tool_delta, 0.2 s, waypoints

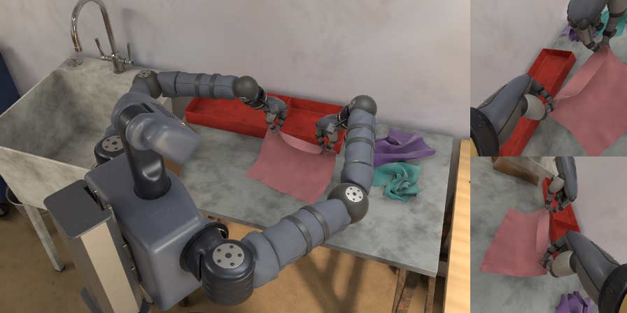R 218 1011 1107, 1 100 -2, -61 2 79, 0, tips 16 41 123, 18 55 124, 6 45 62, -10 43 56, -22 42 51. L 70 1010 1205, -2 100 -1, -78 -2 -62, 0, tips 15 -40 123, 16 -55 124, 6 -45 63, -10 -43 56, -22 -42 51. Base. Camera 1141, -4 68 73, 100 6 0

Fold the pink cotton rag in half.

R499498483500500502500t501515494i501486494m500500500r500500500l500500500 L501499482500500497500t504471486i506528485m500501501r500500500l501501500 B500500500
